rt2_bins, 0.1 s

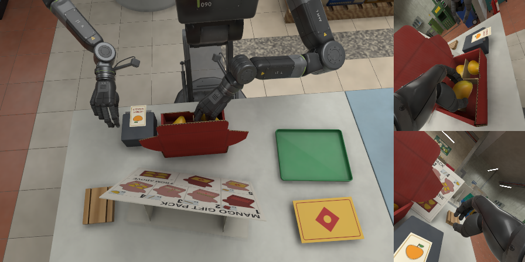R 417 -380 161, 57 0 -82, 82 0 57, 13, tips 15 33 124, 24 61 126, 6 61 125, -10 41 66, -21 39 60. L 393 -70 100, 8 -9 -99, -51 85 -12, 42, tips 15 -17 124, 24 -72 125, 6 -75 125, -10 -42 56, -22 -41 51. Base. Camera 799 -111 894, -40 0 -92, 8 100 -3

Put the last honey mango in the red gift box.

0 128 128 128 128 128 128 221 128 128 128 128 128 128 128 128 128 128 128 128 128 128 128 128 128 121 128 128 128 182 128 128 128 128 128 128 128 128 128 128 128 128 128 128 128 128 128 128
